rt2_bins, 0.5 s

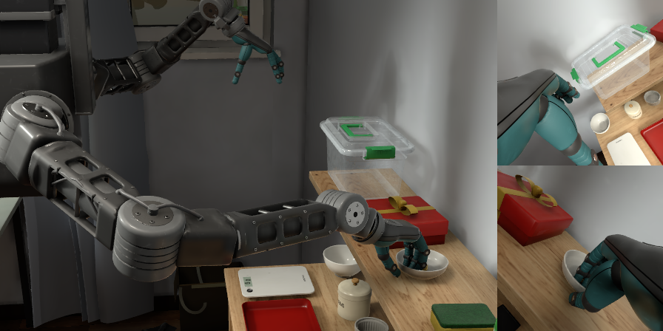R 720 -276 420, 29 10 -95, 89 33 31, 13, tips 16 33 125, 21 62 125, 4 60 125, -12 60 122. L 509 336 664, 0 0 -100, -100 0 0, 96, tips 15 12 123, 21 -106 124, 4 -106 125, -13 -107 122. Base. Camera 306 -1367 1027, 10 94 -33, 99 -10 0

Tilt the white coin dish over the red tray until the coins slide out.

0 128 128 125 128 129 128 233 127 126 128 128 127 128 128 121 128 128 129 128 128 128 128 128 128 128 0 128 128 128 128 128 128 128 128 128 128 128 128 128 128 128
